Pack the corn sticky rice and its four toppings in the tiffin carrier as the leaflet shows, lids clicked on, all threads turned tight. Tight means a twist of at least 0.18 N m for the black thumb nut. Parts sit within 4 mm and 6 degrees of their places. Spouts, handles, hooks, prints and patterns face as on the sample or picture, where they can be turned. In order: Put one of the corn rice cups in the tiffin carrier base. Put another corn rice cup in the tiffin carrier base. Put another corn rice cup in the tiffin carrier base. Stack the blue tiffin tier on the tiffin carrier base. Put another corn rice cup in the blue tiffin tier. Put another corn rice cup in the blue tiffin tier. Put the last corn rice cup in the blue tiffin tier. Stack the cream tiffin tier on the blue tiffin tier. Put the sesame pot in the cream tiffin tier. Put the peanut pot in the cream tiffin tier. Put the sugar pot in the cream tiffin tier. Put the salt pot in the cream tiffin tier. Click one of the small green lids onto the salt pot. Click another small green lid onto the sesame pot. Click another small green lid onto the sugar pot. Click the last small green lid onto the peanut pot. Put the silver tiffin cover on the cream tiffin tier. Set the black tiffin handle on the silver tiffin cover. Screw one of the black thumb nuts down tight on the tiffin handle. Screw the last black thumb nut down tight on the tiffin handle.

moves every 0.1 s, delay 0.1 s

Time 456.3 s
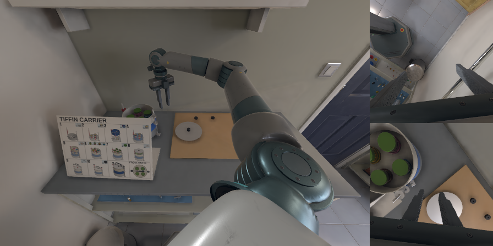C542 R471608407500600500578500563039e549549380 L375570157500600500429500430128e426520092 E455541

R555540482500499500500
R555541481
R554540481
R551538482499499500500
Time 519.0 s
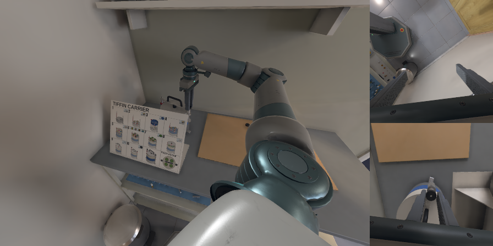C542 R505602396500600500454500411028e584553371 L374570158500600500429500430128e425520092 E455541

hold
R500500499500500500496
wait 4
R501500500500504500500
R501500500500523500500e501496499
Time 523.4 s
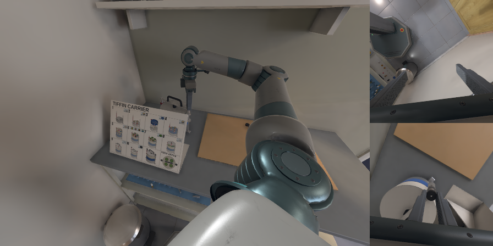C542 R505602396500600500508500400036e584551371 L374570158500600500429500430128e425520092 E455541

hold
R501499499500488500500
R501499499500467500500
R500499499500448500500e500498500
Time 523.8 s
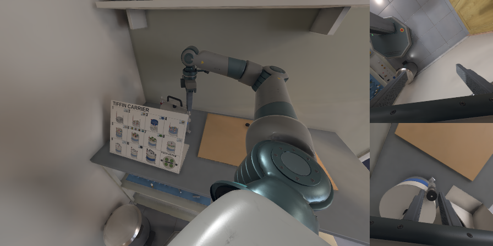C542 R505602396500600500514500401036e584551370 L374570158500600500429500430128e425520092 E455541

R500499499500437500500
R500499499500433500500
R501499499500432500500
R501499499500432501500
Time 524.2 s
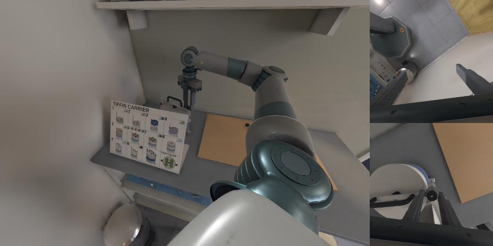C542 R505602396500600500574500433036e584552371 L374570158500600500429500430128e425521092 E455541

R501499499500432501500
R501499499500432501500
R501499499500432500500e499498500
R501500499500432500500
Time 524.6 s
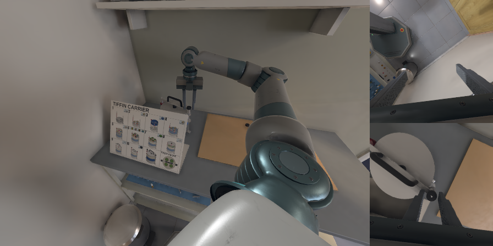C542 R505602396500600499600500505036e584552371 L374570158500600500429500430128e425521092 E455541

R500499500500432500500
R500499500500432501500
R501499500500432501500
R501499499500433500500
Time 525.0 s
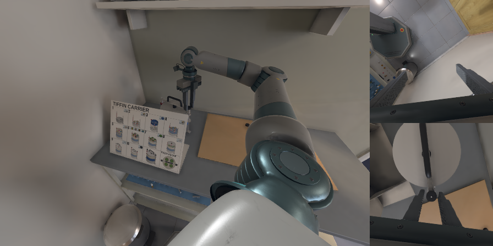C542 R505602396500600499568500574036e584552371 L374570158500600500429500430128e425521092 E455541

R501499499500433500500e499498500
R501499499500432500500
R501499499500432500500
R501499499500432500500
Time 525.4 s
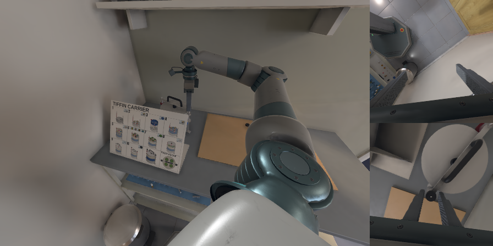C542 R505602396501600500497500600036e584552371 L374570158500600500429500430128e425521092 E455541

R501499499500432500500
R500499499500432500500
R501500499500432500500
R500499499500444500500e501497499
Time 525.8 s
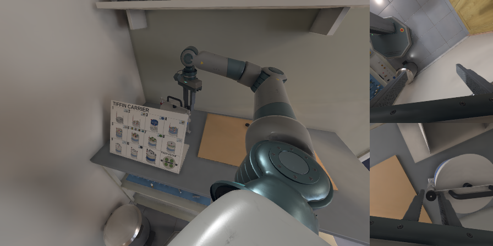C542 R505602396501600500428500569036e584553371 L374570158500600500429500430128e425520092 E455541

R501499499500464500500
hold
hold
hold
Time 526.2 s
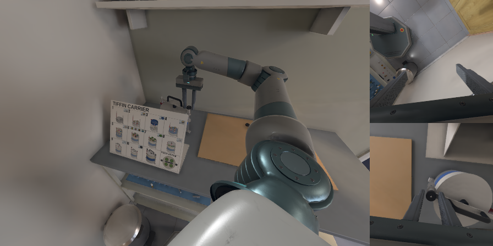C542 R505602396501600500406500534036e584552371 L374570158500600500429500430128e425520092 E455541

hold
R501499500500501500496
hold
R500499499500500500496
hold
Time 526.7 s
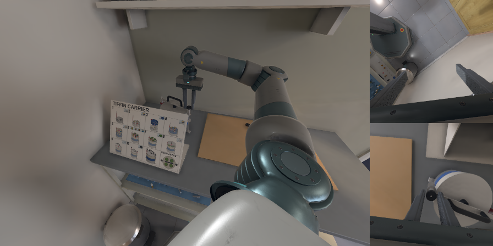C542 R505602396501600500406500535032e584552371 L374570158500600500429500430128e425520092 E455541

R500500499500500500496
hold
R500500500500500501496
hold
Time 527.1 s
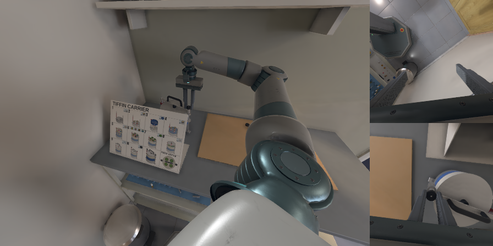C542 R505602396501600500406501534024e584552371 L374570158500600500429500430128e425520092 E455541

R500500500500500501496
hold
R500500500500504501500
R500500499500522501500
R500500499500544501500
R500500499500560501500
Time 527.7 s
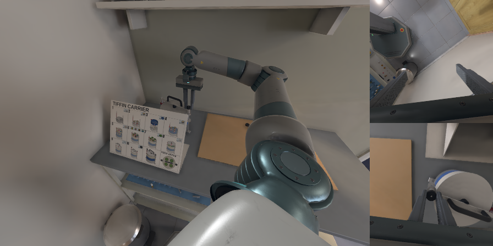C542 R505602396501600500408501540024e584552371 L374570158500600500429500430128e425520092 E455541

R500500499500567501500
R500500500501570500500
R500500500501570500500
R500500500501570500500
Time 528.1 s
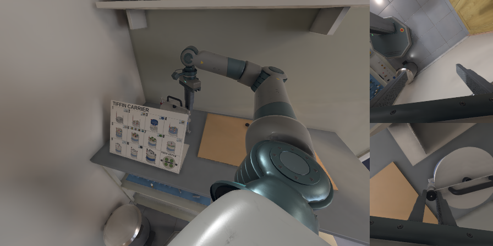C542 R505602396501600500457501590024e584552371 L374570158500600500429500430128e425520092 E455541

R500500500501570500500e501496499
R500500500501571500500
R500500500501571500500
R500500500501571500500
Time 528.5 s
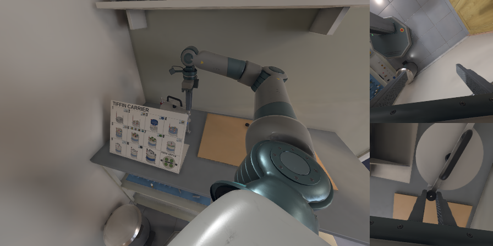C542 R505602396500600499534501594024e584552371 L374570158500600500429500430128e425520092 E455541

R500500500501567500500
R500500500501549500500
hold
hold
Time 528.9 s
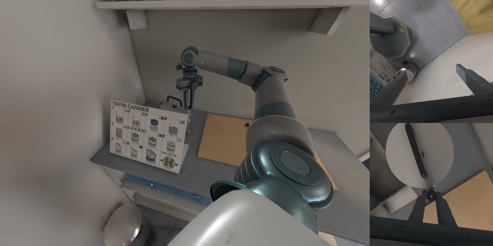C542 R505602396500600499588501547024e584552371 L374570158500600500429500430128e425520092 E455541

hold
R500500500500502500500
hold
hold
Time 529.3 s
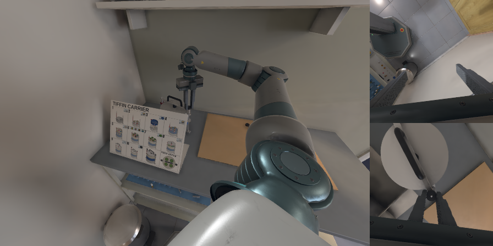C542 R505602396500600499592500539024e584552371 L374570158500600500429500430128e425520092 E455541

hold
R500500500500518500500
R500500500501533500500
R500500500501533500500
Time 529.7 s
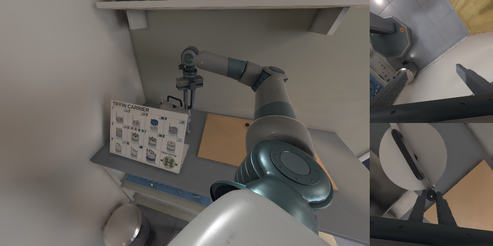C542 R505602396500600499595500531024e584552371 L374570158500600500429500430128e425520092 E455541

hold
hold
hold
hold
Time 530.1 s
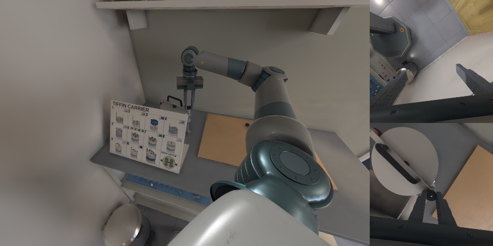C542 R505602396500600499600500509024e584552371 L374570158500600500429500430128e425520092 E455541

hold
R500500500500501500512
hold
hold
hold
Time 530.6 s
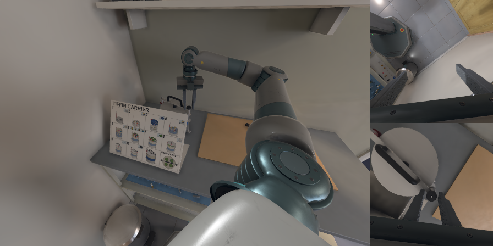C542 R505602396500600499600501508036e584552371 L374570158500600500429500430128e425520092 E455541

R502495499501500500500
R501489499
R503479500501499500500
R507469500500497500500
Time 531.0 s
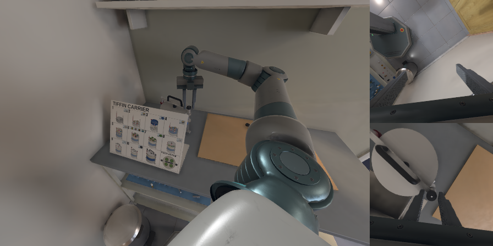C542 R505601396500600500600500507036e584552371 L374570158500600500429500430128e425520092 E455541

R520470502500493500500
R536482504500487500500
R552496506500482500500
R563507507500477500500
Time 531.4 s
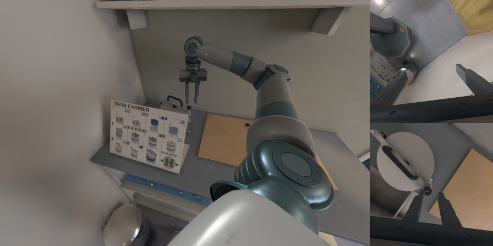C542 R509593397500600500599500512036e587550369 L375570158500600500429500430128e425520092 E455541

R568511508500475500505
R569512508500475500500
R569512508500475499500
R569513508500474499500
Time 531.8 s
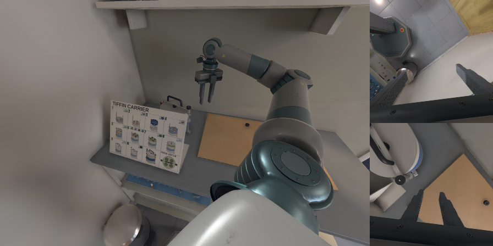C542 R531596400499600500592501540041e602552360 L374570158500600500429500430128e425520092 E455541

R569512508500474499500
R569513508500474500500
R569512508500474500500e532505467 Le500499500
R569512508500474500500
